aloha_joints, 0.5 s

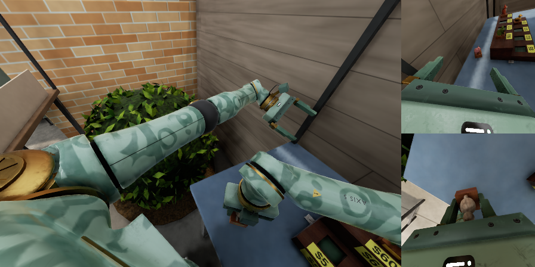R joints 90 7 -91 116 -139 112 -131, 339 36 854, 0 2 -100, 39 -92 -2, 46. L joints 97 -8 129 5 91 103 20, 686 -14 977, -2 -95 -31, -86 18 -47, 110. Torso joints 241. Base. Camera 175 51 1280, 58 44 -68, 60 -80 0
[1.685, -0.133, 2.251, 0.094, 1.587, 1.796, 0.350, 1.00, 1.573, 0.125, -1.584, 2.017, -2.418, 1.956, -2.289, 0.41, 0.241, 0.000, 0.000, 0.000]

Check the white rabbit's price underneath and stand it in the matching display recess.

[1.686, -0.136, 2.224, 0.100, 1.612, 1.800, 0.345, 1.00, 1.660, 0.420, -1.327, 2.025, -2.276, 1.899, -2.380, 0.32, 0.241, 0.000, 0.000, 0.000]
